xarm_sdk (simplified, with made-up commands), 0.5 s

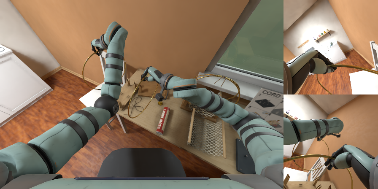R 440 -6 1125, 34 57 -75, 74 33 58, 0, tips 12 51 98, 18 35 103, 4 32 100. L 610 230 1157, 32 26 -91, -20 -92 -33, 0, tips 9 -42 103, 18 -41 105, 4 -45 107. Base. Head 0 50. Camera 94 0 1457, 61 0 -80, 0 -100 0
right.set_servo_cartesian([440.0, -5.6, 1125.3, 142.2, -18.0, 127.6])
right.set_gripper_position(0)
right.move_thumb(11.6, 51.3, 98.0)
right.move_index(17.5, 35.3, 102.6)
right.move_middle(4.2, 31.8, 100.5)
left.set_servo_cartesian([610.1, 230.0, 1156.9, -160.2, -14.0, -17.3])
left.set_gripper_position(0)
left.move_thumb(9.1, -42.2, 103.3)
left.move_index(17.8, -41.1, 105.2)
left.move_middle(3.5, -44.7, 106.8)
base.move(0.0, 0.0, 0.0)
head.move(0.0, 50.0)

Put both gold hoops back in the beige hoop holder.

right.set_servo_cartesian([445.8, -20.0, 1126.1, 142.3, -18.0, 127.6])
right.move_thumb(15.1, 60.4, 92.4)
right.move_index(15.6, 26.0, 97.5)
right.move_middle(4.2, 31.2, 100.2)
left.set_servo_cartesian([614.1, 206.9, 1152.6, -164.7, -11.6, -8.1])
left.move_thumb(9.0, -54.2, 98.2)
left.move_index(16.7, -33.2, 102.2)
left.move_middle(4.1, -35.8, 102.1)
